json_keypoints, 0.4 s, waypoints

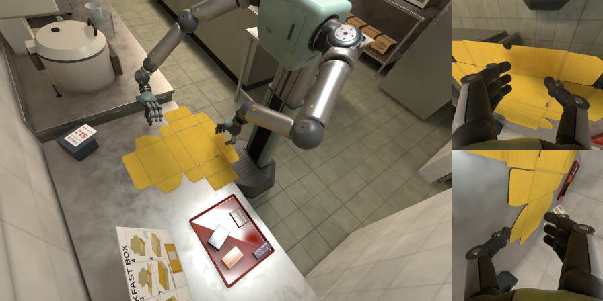R 631 -204 861, 18 85 -50, -29 53 79, 56, tips 0 -38 145, 23 36 146, 0 36 146, -23 36 146. L 359 59 862, 20 -26 -95, 7 97 -25, 56, tips 0 38 145, 23 -36 147, 0 -36 147, -23 -36 147. Base. Camera 868 598 1780, -42 -41 -81, -82 55 15
{"right": {"points": [609.4, -305.0, 921.0, 641.8, -223.9, 830.3, 619.9, -183.2, 890.8], "thumb": [0.0, -37.8, 144.9], "index": [23.0, 36.0, 146.4], "middle": [0.0, 36.0, 146.4], "ring": [-23.0, 36.0, 146.4]}, "left": {"points": [335.2, 90.0, 975.7, 361.3, 95.6, 852.7, 356.0, 22.4, 871.6], "thumb": [0.0, 37.8, 145.0], "index": [23.0, -36.1, 146.5], "middle": [0.0, -35.7, 146.5], "ring": [-23.0, -35.9, 146.6]}, "base": [0.0, 0.0, 0.000]}

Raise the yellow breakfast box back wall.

{"right": {"points": [609.8, -304.9, 920.9, 642.4, -224.2, 829.8, 620.3, -183.1, 890.7], "thumb": [0.0, -37.6, 145.1], "index": [23.0, 36.2, 146.4], "middle": [0.0, 36.2, 146.4], "ring": [-23.0, 36.2, 146.4]}, "left": {"points": [315.8, 75.4, 964.3, 337.6, 81.4, 840.4, 333.1, 7.8, 859.4], "thumb": [0.0, 37.5, 144.7], "index": [23.0, -35.4, 146.9], "middle": [0.0, -35.2, 146.8], "ring": [-23.0, -36.3, 146.7]}}
